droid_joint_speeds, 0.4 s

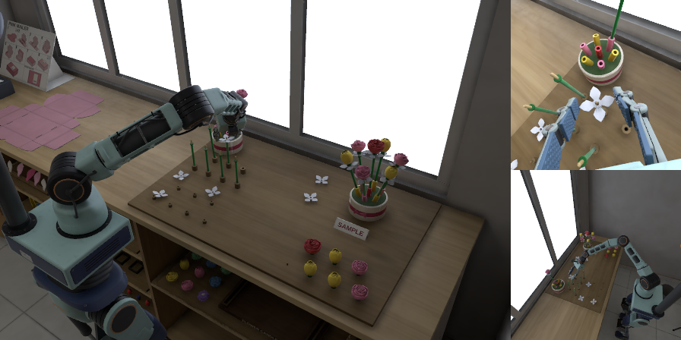R joints 43 63 52 85 -20 30 -53, 697 18 167, 39 47 -79, 77 -64 -1, 62. Torso joints 430. Base. Camera -507 -971 1152, 65 47 -60, 56 -83 -3

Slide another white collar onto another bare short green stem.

[0.00, 0.01, 0.00, 0.00, 0.00, -0.01, 0.00, 0.57, 0.000, 0.000, 0.000, 0.000]
